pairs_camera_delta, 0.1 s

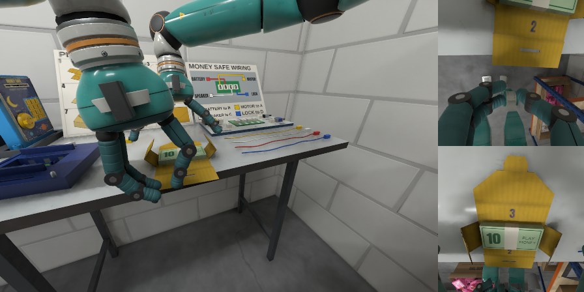R -96 -21 361, 8 98 16, 92 -13 37, 126, tips 0 -100 128, 12 100 131, -12 100 130. L -78 52 207, 18 89 43, 93 -29 22, 14, tips 0 16 145, 12 -15 146, -12 -15 147. Base. Camera 172, 0 -91 -41

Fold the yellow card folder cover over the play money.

R: position x=+0 y=+25 z=+11 rotation rx=+0.0 ry=+0.6 rz=+0.3 thumb thumb_x=+0 thumb_y=+4 thumb_z=+2 index index_x=+0 index_y=-3 index_z=+2 middle middle_x=+0 middle_y=-3 middle_z=+2 | L: position x=+0 y=+0 z=+0 grip=+1 thumb thumb_x=+0 thumb_y=+0 thumb_z=+0 index index_x=+0 index_y=+0 index_z=+0 middle middle_x=+0 middle_y=+0 middle_z=+0 | base forward=+0 left=+0 turn_left=+0.0
